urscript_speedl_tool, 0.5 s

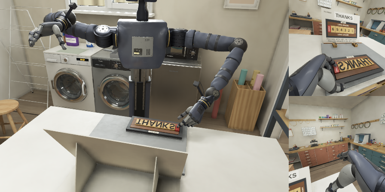R -384 196 844, 26 64 -72, -76 -33 -56, 96, tips 15 -12 123, 21 106 124, 4 106 125, -13 107 122, -28 104 102. L 195 573 867, -70 70 14, 22 2 98, 40, tips 15 -9 124, 13 -84 126, 6 -44 74, -10 -41 66, -22 -39 60. Base. Camera 627, 1 45 89, 100 -3 0

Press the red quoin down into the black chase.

speedl(in_tool([0.000, 0.000, 0.000, 0.00, 0.00, 0.00]), a=5) # right
rq_move(0) # right
set_thumb([0.000, 0.000, 0.000]) # right
set_index([0.000, 0.000, 0.000]) # right
set_middle([0.000, 0.000, 0.000]) # right
set_ring([0.000, 0.000, 0.000]) # right
set_little([0.000, 0.000, 0.000]) # right
speedl(in_tool([0.014, -0.001, -0.016, 0.00, 0.00, 0.00]), a=5) # left
rq_move(148) # left
set_thumb([0.000, 0.000, 0.000]) # left
set_index([0.009, 0.003, 0.001]) # left
set_middle([0.000, 0.000, 0.000]) # left
set_ring([0.000, 0.000, 0.000]) # left
set_little([0.000, 0.000, 0.000]) # left
set_base([0.000, 0.000, 0.000])
